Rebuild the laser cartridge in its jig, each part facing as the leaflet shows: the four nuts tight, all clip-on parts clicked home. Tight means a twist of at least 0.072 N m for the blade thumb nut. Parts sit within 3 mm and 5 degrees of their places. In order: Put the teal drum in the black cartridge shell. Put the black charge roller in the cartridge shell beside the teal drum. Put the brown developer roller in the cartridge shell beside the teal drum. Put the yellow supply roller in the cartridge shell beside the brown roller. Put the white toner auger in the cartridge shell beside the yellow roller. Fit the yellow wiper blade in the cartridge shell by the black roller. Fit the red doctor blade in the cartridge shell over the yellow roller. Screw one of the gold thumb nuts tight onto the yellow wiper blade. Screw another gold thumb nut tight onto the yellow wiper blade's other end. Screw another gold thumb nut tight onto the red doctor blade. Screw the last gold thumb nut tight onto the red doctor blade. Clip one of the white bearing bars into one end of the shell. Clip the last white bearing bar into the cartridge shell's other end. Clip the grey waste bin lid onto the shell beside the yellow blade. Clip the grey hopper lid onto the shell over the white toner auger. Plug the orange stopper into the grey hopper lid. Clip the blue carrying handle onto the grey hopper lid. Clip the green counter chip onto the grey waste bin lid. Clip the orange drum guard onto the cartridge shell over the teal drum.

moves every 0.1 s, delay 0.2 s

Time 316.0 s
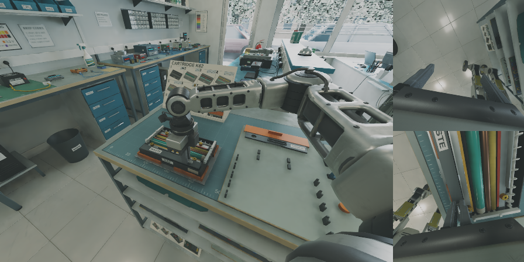C536 R485594331504600499543500590008e555531327 L375557253500600500591500542110e379506181 E475537

R500503500
R500503500501500502500
R500503500501500502500
R500503500
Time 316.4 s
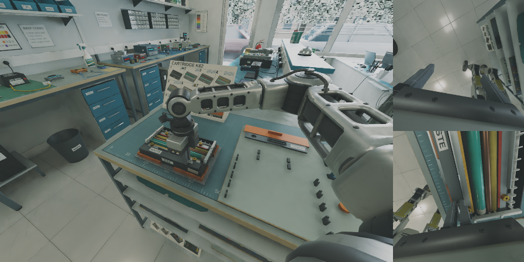C536 R485595331502600499543500590008e556532327 L375557253500600500591500542110e379506181 E475537

R500504500500500501500
hold
hold
hold
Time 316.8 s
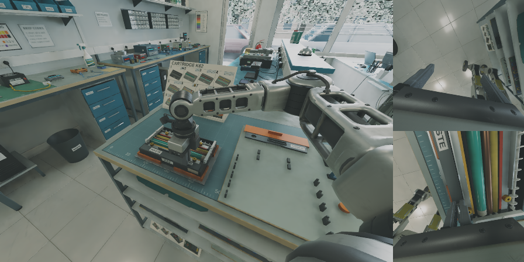C536 R485596331500600500543500590008e556532327 L375557253500600500591500542110e379506181 E475537

R500506500
R500511500499500499500
R500514500499500497500
R500518500499500497500
R501518500
R501518500
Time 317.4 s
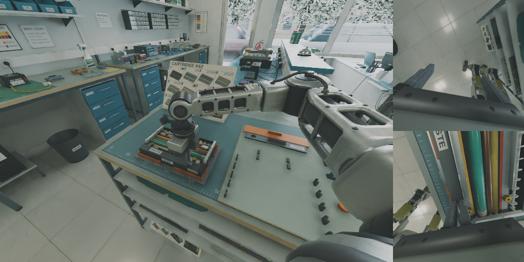C535 R485597331502600500543499590008e555533328 L374557253500600500591500542110e378506182 E475537

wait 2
R501513500
R500507500
R500503500500500500500
R500499500
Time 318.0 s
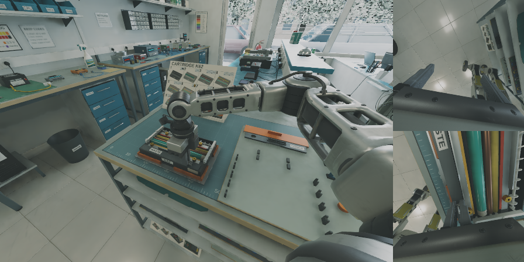C535 R485597331502600499543500590008e555533328 L375557253500600500591500542110e378506182 E475537

R500498500
hold
hold
R500498501500500500510
